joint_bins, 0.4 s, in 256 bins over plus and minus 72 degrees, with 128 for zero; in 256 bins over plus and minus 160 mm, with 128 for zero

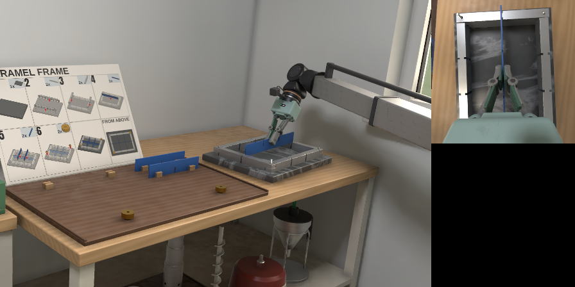R joints 17 93 242 252 34 -106 73, 946 -154 75, -6 58 -81, 100 9 0, 2. Torso joints 578. Base. Camera -150 1242 521, 67 -70 -26, -70 -70 9

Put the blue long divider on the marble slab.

128 128 130 130 129 127 126 0 128 128 128 128
